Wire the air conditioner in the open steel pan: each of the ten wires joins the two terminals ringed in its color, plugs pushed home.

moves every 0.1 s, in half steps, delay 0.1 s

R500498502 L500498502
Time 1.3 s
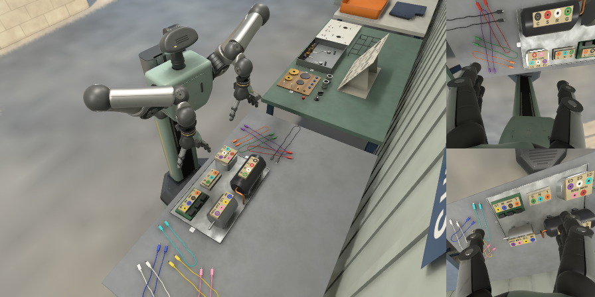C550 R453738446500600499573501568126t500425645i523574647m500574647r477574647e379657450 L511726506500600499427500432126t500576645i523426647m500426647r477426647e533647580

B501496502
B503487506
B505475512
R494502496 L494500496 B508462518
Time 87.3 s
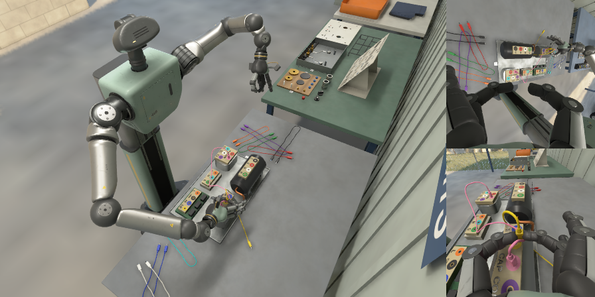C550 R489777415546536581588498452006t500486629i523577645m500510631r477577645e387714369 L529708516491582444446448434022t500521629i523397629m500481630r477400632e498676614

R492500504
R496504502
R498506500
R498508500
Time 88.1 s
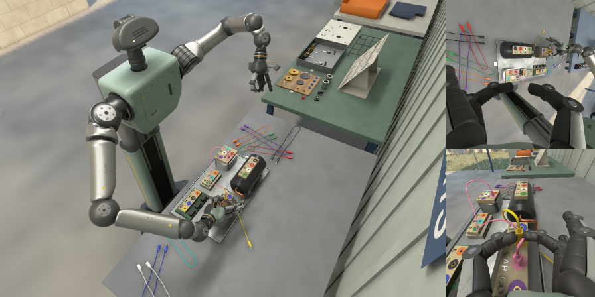C550 R488779416546536581588497452006t500486628i523577645m500510631r477577645e385716369 L529708516491582444446448434022t500521629i523397629m500481630r477400632e498676614

Rt500518488m500471477
Rt500520486m500469474
Rt500522484m500467470
R498514500
R498518500498500502500
R498522500496500502500
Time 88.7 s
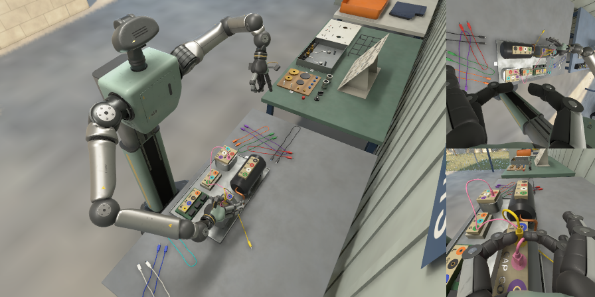C550 R488780416546536581588497452006t500486628i523577645m500510631r477577645e386716369 L529708516491582444446448434022t500521629i523397629m500481630r477400632e498676614

R498520502
R498518500500502500500
R498518500502502500500
R498518502492500504500
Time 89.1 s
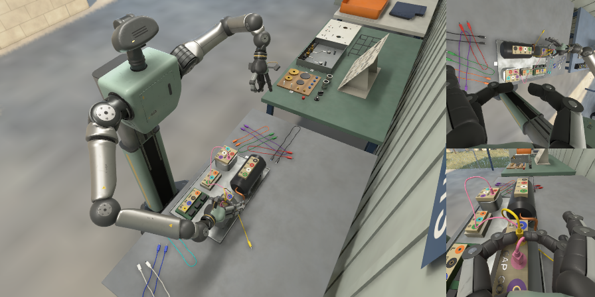C550 R488781416546536581588497452006t500486628i523577645m500510631r477577645e386716369 L529708516491582444446448434022t500521629i523397629m500481630r477400632e498676614

R500518504485500511500
R500518504490500507500
R498518502502500498500
R498518502506500498500
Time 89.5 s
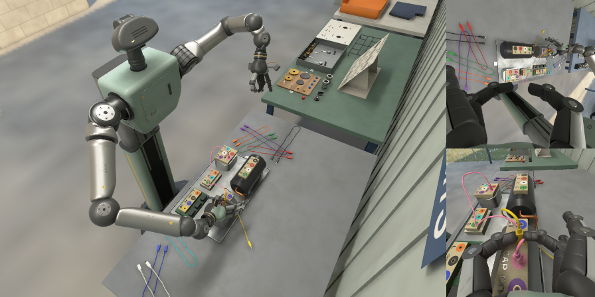C550 R488781416545542579588497452006t500486628i523577645m500510630r477577645e386714369 L529708516491582444446448434022t500521629i523397629m500481630r477400632e498676614

hold
hold
R498510502
R498504502m500467471
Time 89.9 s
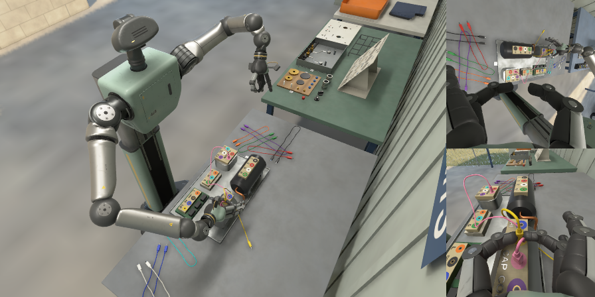C550 R488781416545539580588497452006t500486628i523577645m500510630r477577645e386715369 L529708516491582444446448434022t500521629i523397629m500481630r477400632e498676614

R498502502t500516489i500507497m500474480r500507497
Rt500505496i500514493m500491493r500514493
Rt500496500i500518489m500506499r500518489
Rt500494501m500508500
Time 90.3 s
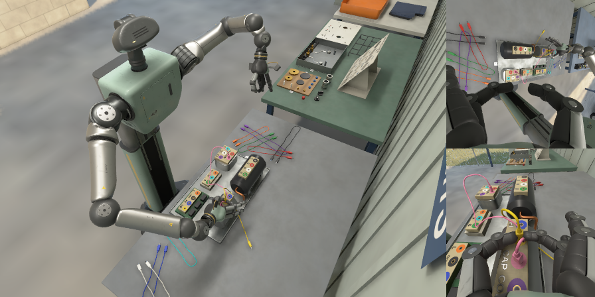C550 R488781416545540580588498452006t500486628i523583642m500510631r477584642e386715369 L529708516491582444446448434022t500521629i523397629m500481630r477400632e498676614

Rt500494501i500512491m500509501r500513491
Rm500507501r500508494
R498498500t500498500m500503500r500506496
R498494500i500503497
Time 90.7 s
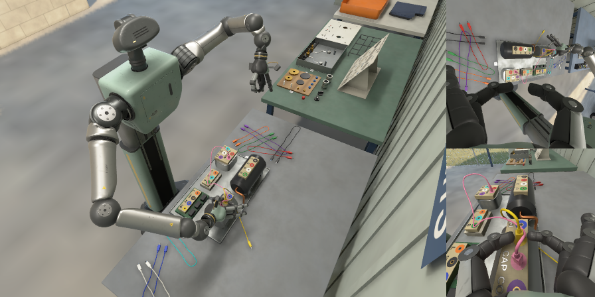C550 R488781416545540580588498452020t500481629i523599632m500518630r477600631e386715369 L529708516491582444446448434022t500521629i523397629m500481630r477400632e498676614

R496478498r500501499
R494462492i500502499m500499500
R487452479i500501500r500502498e483472489
R478450465e477464487
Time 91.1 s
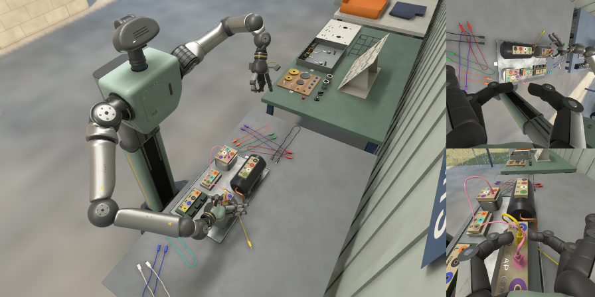C550 R488777416545540580588498452022t500480628i523602629m500519630r477601631e384714368 L529708516491582444446448434022t500521629i523397629m500481630r477400632e498676614

R469448452
R465444444
R469444446494498498500
R477450451484498499500
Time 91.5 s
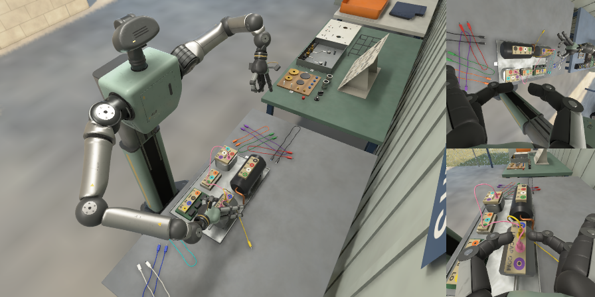C550 R481765404545540579587497452021t500480629i523603629m500519630r477601631e376704365 L529708516491582444446448434022t500521629i523397629m500481630r477400632e498676614

R499462454476498497500
R526476456470496498500
R554492457458492498500
R572504460448490497500
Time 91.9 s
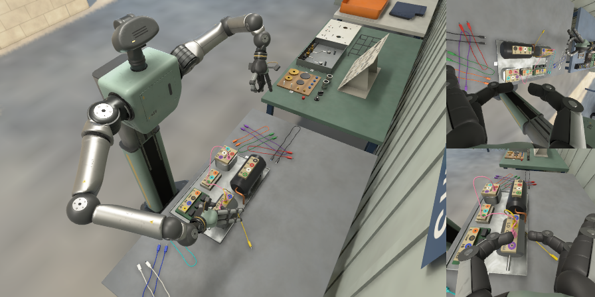C550 R484758394544554571588486455021t500480629i523602629m500519630r477601631e382696363 L529708516491582444446448434022t500521629i523397629m500481630r477400632e498676614

R576512464440486497500e596456502
R572516468438486502500e595452513
R570514470438484502500
R565516474442484503500
